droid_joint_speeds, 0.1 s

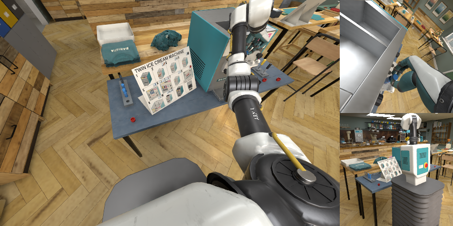R joints 70 35 53 -17 -98 55, 538 -640 1045, 7 -2 -100, 1 -100 2, 12, tips 16 32 124, 24 59 125, 6 59 125, -10 43 56, -22 42 51. Torso joints 278. Base. Head -20 52. Camera 106 -31 1363, 51 -21 -84, -34 -94 3

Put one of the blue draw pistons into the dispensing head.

[0.19, -0.11, -0.38, -0.25, 0.10, -0.09, 1.00, 0.000, 0.000, 0.000, 0.000, 0.000, 0.000, 0.000, 0.000, 0.000, 0.000, 0.000, 0.000, 0.000, 0.000, 0.000, 0.000, 0.000, 0.000, 0.00, 0.00, 0.00]
